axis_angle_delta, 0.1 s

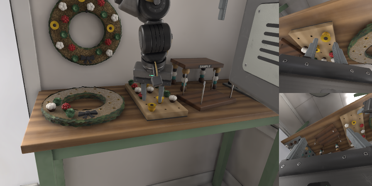R 457 -14 334, 0 0 -100, 0 100 0, 110. L 478 219 74, 33 -9 -94, 26 97 0, 41. Camera -119 323 328, 92 -10 -37, -8 -100 5

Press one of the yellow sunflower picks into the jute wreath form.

right position: 0.0 0.0 0.0
left position: 0.1 0.0 0.0
